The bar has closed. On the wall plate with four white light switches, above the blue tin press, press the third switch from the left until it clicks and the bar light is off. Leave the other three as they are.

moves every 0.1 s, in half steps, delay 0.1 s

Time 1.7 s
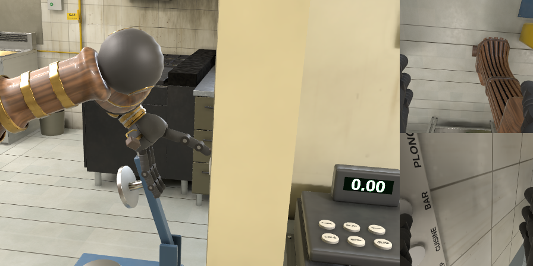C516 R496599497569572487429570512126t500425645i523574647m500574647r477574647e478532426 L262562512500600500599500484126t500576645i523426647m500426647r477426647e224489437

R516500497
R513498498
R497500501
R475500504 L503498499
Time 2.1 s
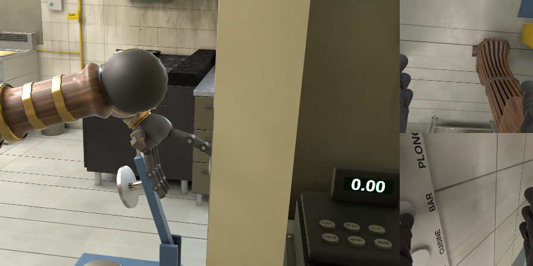C516 R497599497569571487430570512126t500426646i523574647m500574647r477574647e478534425 L262563512500600500599500484126t500576645i523426647m500426647r477426647e224489437

R450500510t500497499
R428498513t500498499
R419496507t500499500
R427496504
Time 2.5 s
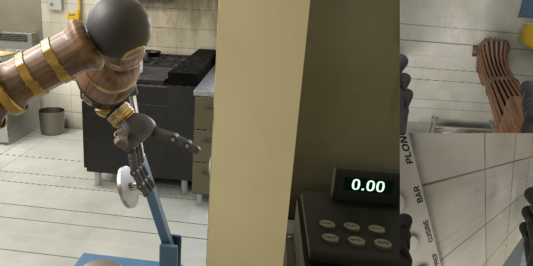C516 R484599500569571487430571511126t500424645i523574647m500574647r477574647e466511439 L262562512500600500599500485126t500576645i523426647m500426647r477426647e224489436

R453498502 L500498500
R485502501t500501500 L504498499
hold
L506498500
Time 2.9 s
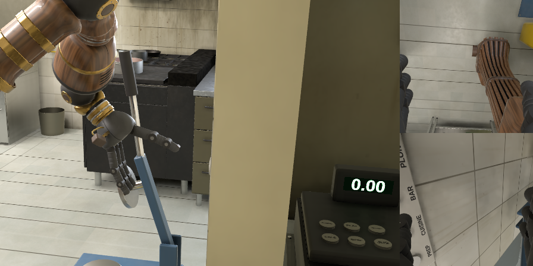C516 R478599499569571487430570512126t500425645i523574647m500574647r477574647e459504444 L262562512500600500599500484126t500576645i523426647m500426647r477426647e224488437

hold
hold
hold
L498500499
